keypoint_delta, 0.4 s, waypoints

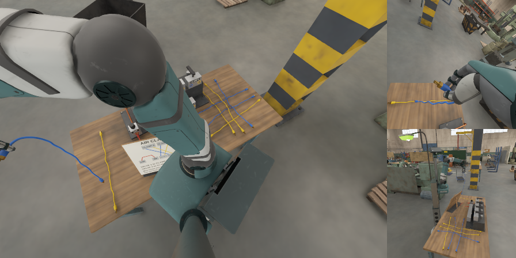R -527 382 134, 11 99 -8, -98 12 12, 8, tips 13 34 124, 23 57 125, 4 56 125. Base. Head -51 63. Camera 1811, 0 89 45, 100 0 0

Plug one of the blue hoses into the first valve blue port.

R499496501493502501508500499t504522491i498485494m501492496 B500500500 E500500
